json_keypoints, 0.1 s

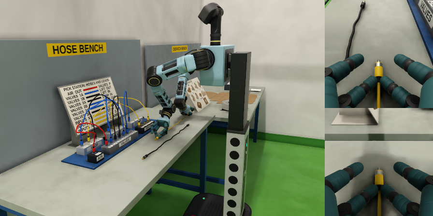R 324 -268 31, 1 -85 -53, -100 -2 0, 40, tips 19 -28 131, 19 28 131, -19 10 131, -19 -9 131. L 325 266 32, -2 85 -53, 100 2 0, 40, tips 19 28 131, 19 -28 131, -19 -9 132, -19 9 131. Base. Camera -342 1557 574, 42 -87 -25, -90 -43 -2
{"right": {"points": [322.0, -165.9, 94.8, 353.6, -267.3, 31.4, 293.5, -268.3, 31.5], "thumb": [18.6, -28.4, 131.1], "index": [18.6, 27.9, 131.1], "middle": [-18.6, 9.6, 131.1], "ring": [-18.6, -8.8, 130.8]}, "left": {"points": [326.4, 164.0, 95.3, 354.6, 266.3, 31.6, 294.4, 265.3, 31.8], "thumb": [18.6, 28.3, 131.4], "index": [18.6, -28.2, 131.2], "middle": [-18.6, -9.3, 131.5], "ring": [-18.6, 9.2, 131.4]}, "base": [0.0, 0.0, 0.000]}

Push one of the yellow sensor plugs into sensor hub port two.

{"right": {"points": [322.8, -190.0, 129.9, 352.7, -271.8, 42.2, 293.1, -272.4, 42.6], "thumb": [18.6, -28.5, 131.0], "index": [18.6, 28.0, 131.0], "middle": [-18.6, -6.5, 123.7], "ring": [-18.6, 7.7, 122.2]}, "left": {"points": [324.7, 188.3, 130.1, 354.0, 271.1, 42.8, 293.6, 270.3, 42.8], "thumb": [18.6, 28.4, 131.4], "index": [18.6, -27.9, 131.3], "middle": [-18.6, 7.1, 124.0], "ring": [-18.6, -7.1, 123.9]}, "base": [0.0, 0.2, 0.000]}
